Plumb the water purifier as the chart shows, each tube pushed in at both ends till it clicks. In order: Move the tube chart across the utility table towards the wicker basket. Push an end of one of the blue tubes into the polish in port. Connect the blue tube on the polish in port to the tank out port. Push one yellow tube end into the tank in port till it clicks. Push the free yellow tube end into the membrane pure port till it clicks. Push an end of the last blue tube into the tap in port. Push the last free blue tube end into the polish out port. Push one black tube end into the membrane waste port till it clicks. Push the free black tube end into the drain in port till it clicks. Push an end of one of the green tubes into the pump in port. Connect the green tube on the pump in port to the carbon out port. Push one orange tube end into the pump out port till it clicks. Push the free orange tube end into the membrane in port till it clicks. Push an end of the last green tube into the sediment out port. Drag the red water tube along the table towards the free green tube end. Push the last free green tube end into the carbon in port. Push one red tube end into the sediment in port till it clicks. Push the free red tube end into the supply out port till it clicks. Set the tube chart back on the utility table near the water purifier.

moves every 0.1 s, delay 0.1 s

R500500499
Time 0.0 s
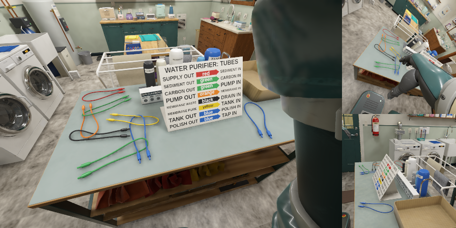C544 R437532263500600500490500599096t515488623i521606624m504606625r487607622l472604602e515487274 E494544

hold
Ri501500500r500489501l500498501
Ri502500500m501500500r500458494l502476507
Ri502500500m502500500r502437467l506446496
Rm502500500r503450448l507439468
Rl505462455
Rl501489465
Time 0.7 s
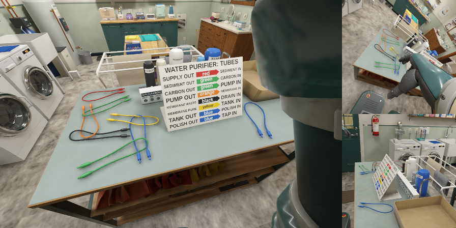C544 R437532263500600500490500599096t515488623i523606624m506606625r490540580l478541586e515487274 E494544

Rl500500486
Rr500501495l501500495
Rl501501496 B501497501
Rl500501497 B503488504
Rr500500499l500501499 B507475509
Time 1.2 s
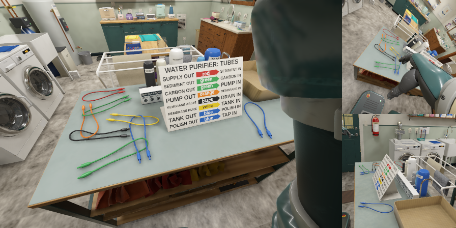C544 R437533263501600500490500599096t515488623i523606624m506606625r490541566l479539560e516487275 E495544

B511463513
B513453516
B515447518
B516444520
B517444520
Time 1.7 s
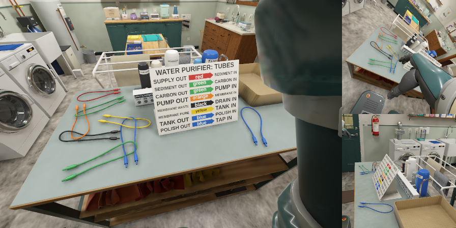C544 R437532263500600500490500599096t515488623i523606624m506606625r490541566l479539560e515487275 E494544

B516447519
B514452517
B511461514
B508471511
B504483506
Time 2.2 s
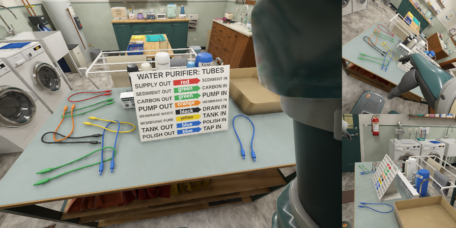C544 R437532262500600499490501599096t515488623i523606624m506606625r490541566l479539560e514487274 E494544

hold
hold
hold
hold
hold
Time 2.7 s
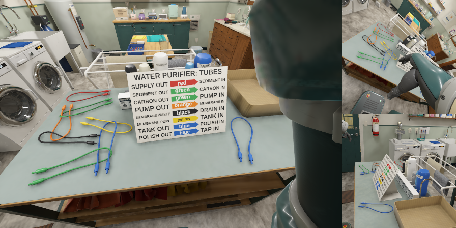C544 R437532263501600500490500599096t515488623i523606624m506606625r490541566l479539560e515487275 E495544

hold
hold
R500500498
hold
hold
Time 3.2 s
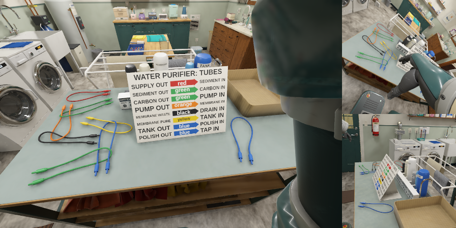C544 R437532263500600500490500599096t515488623i523606624m506606625r490541566l479539560e515487274 E494544

hold
R500500499
R499499500500498501500
R497499502500496501500
R496498504499494502500e504501504
R493498506499492502500e506500505
R492497507499490503500e508501507
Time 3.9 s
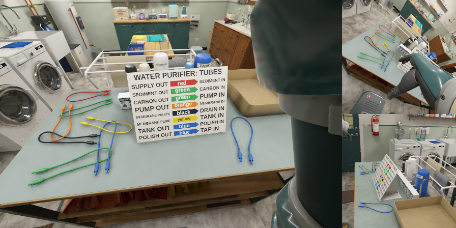C544 R436532264499600499483501599096t515488623i523606624m506606625r490541566l479539560e517487276 E494544

R491496509500488504500e509502509
R490495511501486505500e511503511
R488493514502484506500e513503513
R487492515502482506500e514504514
R487490517504479506500e516506515
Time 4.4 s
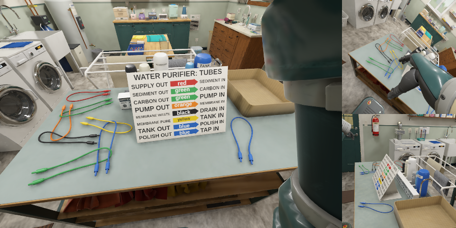C544 R429529271490600498456497590096t515488623i523606624m506606625r490541566l479539560e522489282 E494544

R487489519506478507500e518507516
R487487522509477509500e520508517
R488486523511476509500e521509519
R490485525514475510500e522511519
R492484527517475510500e524513519
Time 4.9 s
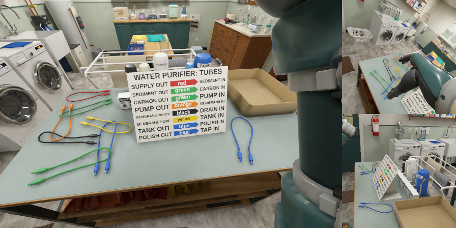C544 R422523282477597506427479565096t515488623i523606624m506606625r490541566l479539560e532493291 E494544

R494482529520475511500e525515519
R496482530524475511500e526516520
R499483531527476512500e527518520
R503483531530477513500e528520519
R507484531533478513500e529522517
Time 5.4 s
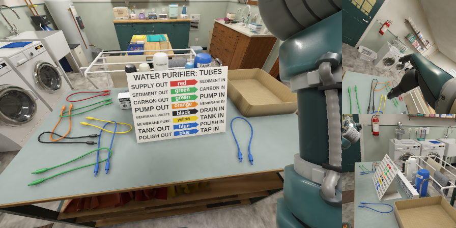C544 R419513299451583528416447513096t515488623i523606624m506606625r490541566l479539560e545502300 E494544

R510484529536480514500e529524516
R514487527538483515500e530525515
R518489525540485516500e530526513
R523492521542486516500e530528512
R526494518543488517500e530529509
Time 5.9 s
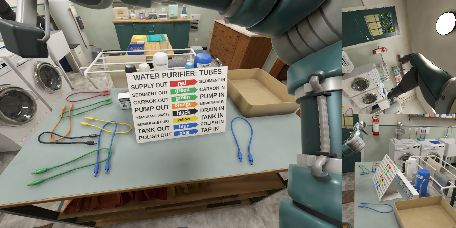C544 R425504314422538549438441447096t515488623i523606624m506606625r490541566l479539560e561514307 E494544

R529496514545491519500e529529507
R530498511548494519500e526525504
R528494511553498519500e519519502
R521493513560502516500e510511501
R512493514565505514500e500502501
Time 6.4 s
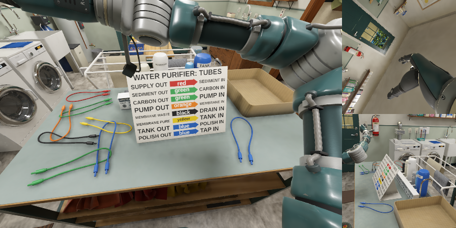C544 R442498323417459538458502409096t515488623i523606624m506606625r490541566l479539560e572526309 E494544

R505496514566507511500e493496501
R502502514566507507500e490493501
R501509514564505504500e488492501
R503517515562503501500e489492500
R504525517560500497500
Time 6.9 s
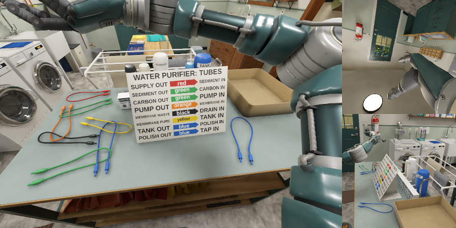C544 R445500328425438476447577465096t515488623i523606624m506606625r490541566l479539560e568523309 E494544

R507530521558498494500
R511534525555496491500
R515536528551494488500
R520536530547493485500
R525536533542492483500
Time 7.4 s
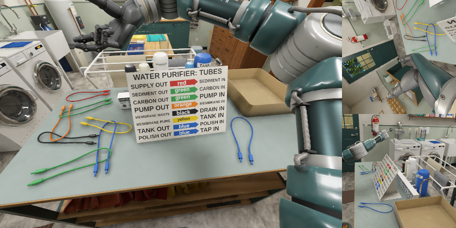C544 R451518339425491435458583537096t515488623i523606624m506606625r490541566l479539560e562520309 E494544

R530533535538491481500
R534530535534491479500
R537525534530491478500
R540520532526491477500
R542515529522492477500e491496500
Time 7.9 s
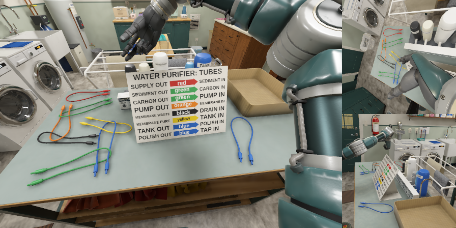C544 R470537359445556438473558577096t515488623i523606624m506606625r490541566l479539560e557516308 E494544

R542511526518493478500e493498501
R541508523514493479500e492498500
R539505519512494480500e492497501
R536501515510495482500e493497501
R533499512507496484500e494499500
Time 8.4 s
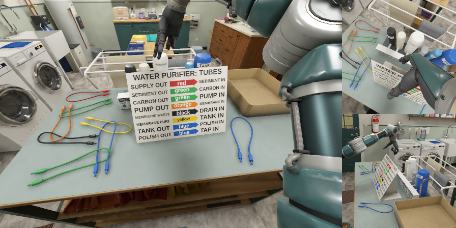C544 R493543372480586453482543588096t515488623i523606624m506606625r490541566l479539560e555514308 E494544

R529498509505497486500e493499501
R524497507504498488500e494499501
R520496505503498490500e495499501
R515497503502498492500e495500501
R510498501502499494500e496501501
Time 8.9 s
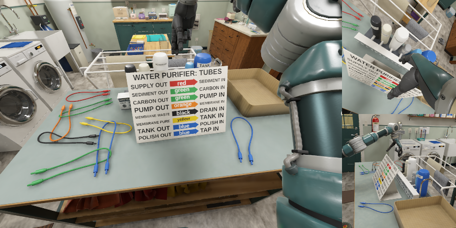C544 R509542378502592460486540591096t515488623i523606624m506606625r490541566l479539560e553513308 E494544

R505499499e498500501
Re499500501
hold
R499500499
hold
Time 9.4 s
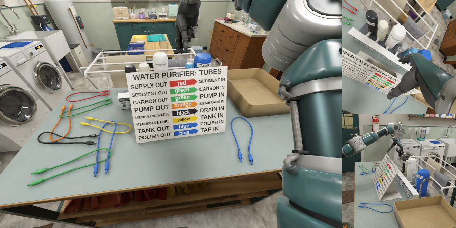C544 R511541378505592461487539591096t515488623i523606624m506606625r490541566l479539560e553513307 E494544

R499501498t500503501i500494501m500497500
R498507498500500499500t500508501i500489501m500492500
R498514498t500512501i501486501m500488500
R498518498t500512500i501488500m500488500
R499516498t500511500i500489500m500488500
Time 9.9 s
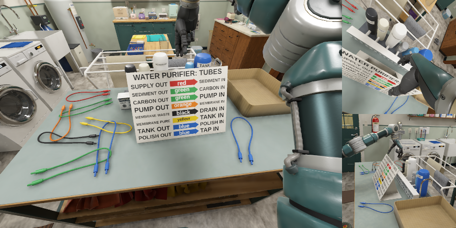C544 R510547378506592461488540591074t515501624i524589626m506593625r490541566l479539560e555514308 E494544

R499509498500500500500t500512500i500489500m500488500
Rt500514500i500488500m500488500
Rt500512500i500495500m500488500
R499499498t500504500i500495500m500495500
Rt500502500i500498500m500496500
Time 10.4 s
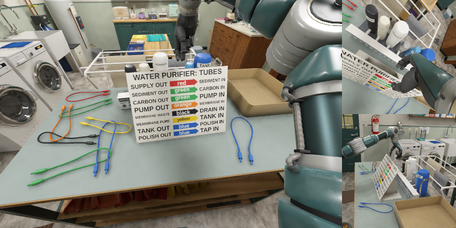C544 R510549378506592461488540591045t515516624i524577626m506577625r490541566l479539560e557515308 E494544

Rt500504499i500496499m500497499
Rt500499500i500499500m500499500
Rt500503500i500498500m500498500
Rt500500501i500501500m500500501
Rt500501500i500501500
Rm500501500
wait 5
R498499497
hold
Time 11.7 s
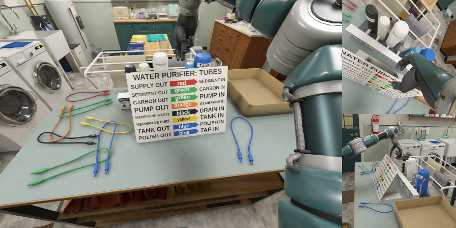C544 R510548378506592461488540591042t515518624i524575625m506575625r490541566l479539560e557515308 E494544

hold
hold
R500511492
R500522486t500503500i500497500m500497500
R502526484t500505500i500495500m500495500
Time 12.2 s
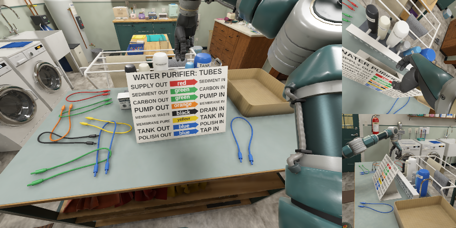C544 R510553375506592461488540591041t515519624i524574625m506575625r490541566l479539560e562516307 E494544

R501524485t500501500i500498500m500498500
R500523486t500510498i499495499m500495498r500500499l500500499
R500520487t500501500i500499500m500498500r500499500l500500499
R500512491t500508499i500495499m500495499r500500499
Rt502520494i499489497m500490497r500500497l500500498
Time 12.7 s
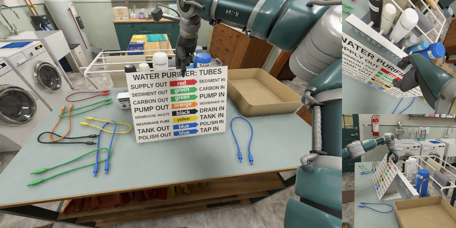C544 R511563369506592461488540591029t515526624i523569625m506569625r490540566l479539559e570518306 E494544

Rt500498501i500501501m500501501r499500500l500500501
Rt499495502m500503502r500500501l500500501
Rt499494503
Rt500502501i500501500
Rt500505500
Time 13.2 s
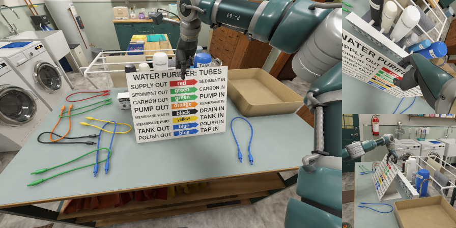C544 R511564369506592461487540591025t515529624i524569626m506568626r490540566l479539559e570518306 E494544

Rt500505500
Rt500505500
hold
Rt500504500
Rt500504500
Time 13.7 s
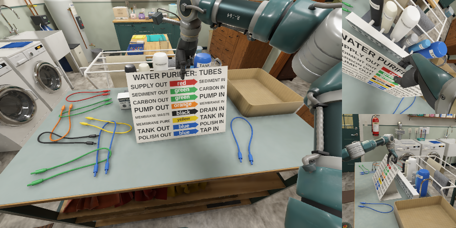C544 R511564369506592461487540591018t515536624i523569625m506568626r490540566l479539559e570518306 E494544

Rt500504500
Rt500504500
Rt499504500
Rt500504498i500496499m500496499
Rt502516493i499489498m500489497r500500498l500500498
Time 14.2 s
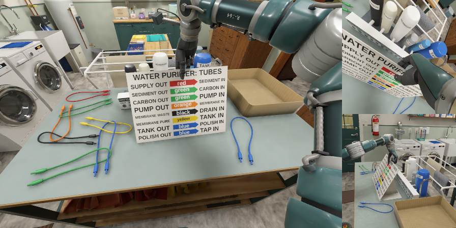C544 R511564369506592461487540591012t515542625i523569625m506568626r490540566l479539559e570518306 E494544

Rt500501500i500496500m500495500r500500501l501500500
Ri500498501m500502501r500500501l500500501
Rt500503498i500497499m500496498r499500500l501500500
Rt503520489i499489496m500488494r500500497l500500498
Rt505532479i498482493m499481491
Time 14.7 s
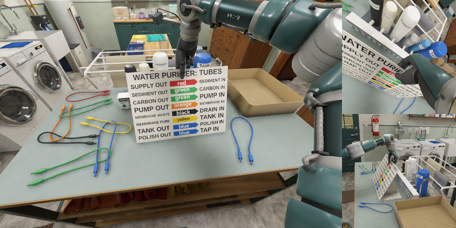C544 R511564369506592461487540591000t516548622i523562624m506562624r490540565l479539558e570518306 E494544

Rt505529481m499484492r500500497l501500497
Rt504528482i497483493m499483492r500500497
Rr500500497l501501498
Rr500500497l500500498
Rr500500497l500500498
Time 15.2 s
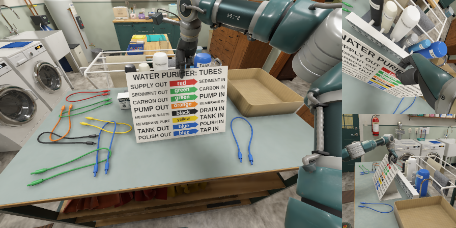C544 R511564369506592461487540591000t516549621i523561624m507561624r490540560l479540555e570518306 E494544

hold
R499498496r500501498l500501498
R500493486505500500500
R502487474510500501500
R504484466513499502500r499501499l500501499
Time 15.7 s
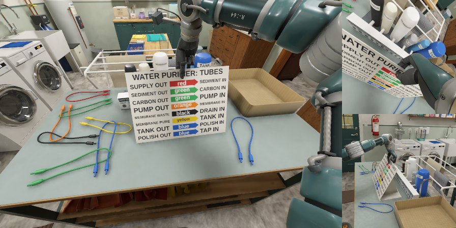C545 R512561362505595470487531594000t516549621i523561624m507561624r490541558l479540552e576516301 E494544

R504483465514500502500e532490473
R502482468513500502500e525490475
R501478473510500501500r500501499l500501499e519491478
R500473484506500501500e508492486
R499469494e500491493
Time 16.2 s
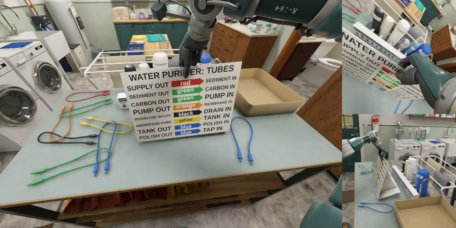C544 R513550351502599488486513598000t516549621i523561624m507561624r490542556l478542551e587511290 E494544

R499478499
R499491499
hold
hold
R512491497
